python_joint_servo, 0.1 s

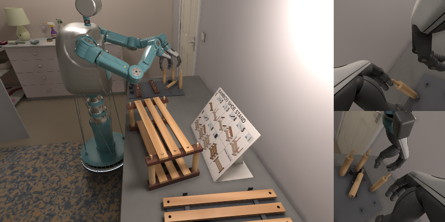R joints 62 16 -48 96 35 -88 30, 556 -48 231, 0 0 -100, 92 40 0, 44, tips 15 17 124, 21 76 125, 4 76 125. L joints 71 10 -52 67 38 -73 23, 645 54 212, -1 0 -100, -94 34 1, 43, tips 15 -17 124, 21 -76 125, 4 -76 125. Torso joints 336. Base. Camera 278 -1408 767, 17 81 -55, 98 -21 0
right.servo_j([1.078, 0.279, -0.838, 1.670, 0.618, -1.533, 0.515])
right.gripper.move(0.044)
right.move_thumb(0.015, 0.017, 0.124)
right.move_index(0.021, 0.076, 0.125)
right.move_middle(0.004, 0.076, 0.125)
left.servo_j([1.235, 0.171, -0.905, 1.164, 0.672, -1.277, 0.398])
left.gripper.move(0.043)
left.move_thumb(0.015, -0.017, 0.124)
left.move_index(0.021, -0.076, 0.125)
left.move_middle(0.004, -0.076, 0.125)
torso.move(0.336)
base.move(0.000, 0.000, 0.000)

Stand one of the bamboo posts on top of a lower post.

right.servo_j([1.076, 0.281, -0.837, 1.673, 0.620, -1.533, 0.515])
left.servo_j([1.235, 0.169, -0.906, 1.165, 0.670, -1.279, 0.400])
left.gripper.move(0.044)
base.move(0.008, 0.046, 0.001)
